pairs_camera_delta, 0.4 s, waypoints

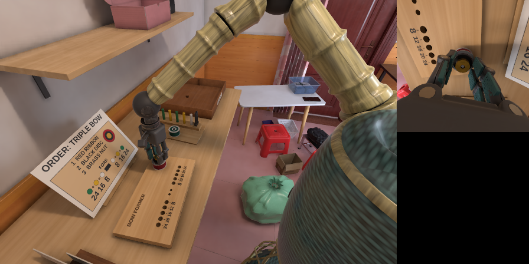R -160 91 775, 2 77 63, -83 -34 44, 40. Base. Camera 646, -2 -78 -63

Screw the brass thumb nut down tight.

position x=+0 y=+0 z=+0 rotation rx=-1.2 ry=-38.3 rz=-31.3 | base forward=+0 left=+0 turn_left=+0.0
